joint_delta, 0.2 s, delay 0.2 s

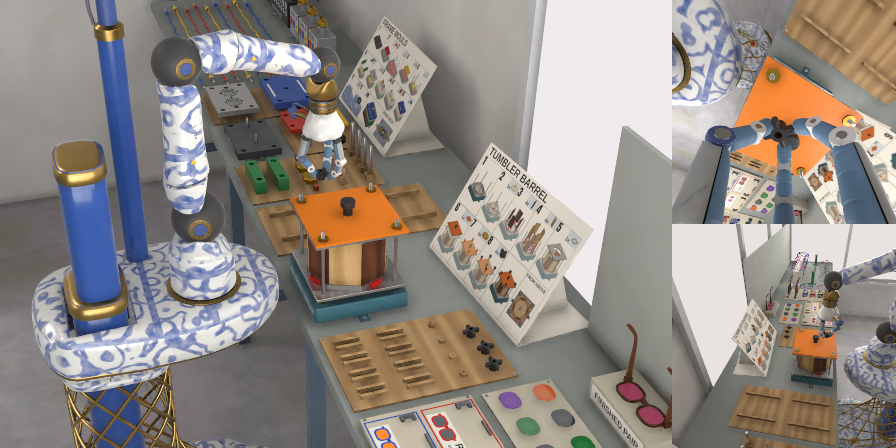R joints 8 -9 21 117 3 71 12, 358 78 290, 1 -1 -100, 100 -1 1, 24, tips 0 -21 146, 17 9 146, -17 10 146. Torso joints 540. Base. Camera -224 -1748 1349, 27 80 -53, 95 -32 0

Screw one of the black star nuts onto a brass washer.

R473474549581527447628485t500523488i476483484m525483483 B500500500
